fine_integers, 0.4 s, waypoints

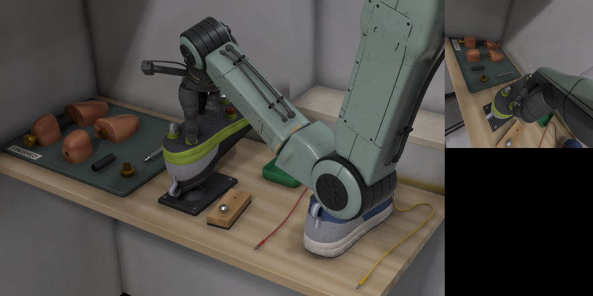R 574 -190 976, 10 6 -99, 50 -87 0, 4, tips 18 40 149, 22 72 150, 8 55 76, -13 51 67. Camera -183 850 1647, 48 -73 -49, -85 -53 -4
57398,-18969,97623,-30006,-8066,-1688,365,1823,4031,14868,2244,7158,15008,781,5453,7591,-1348,5134,6714

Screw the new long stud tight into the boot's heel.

57570,-18867,97623,-31309,1399,-2653,0,2512,6029,14270,2459,5447,14407,779,5369,7641,-1343,5051,6754
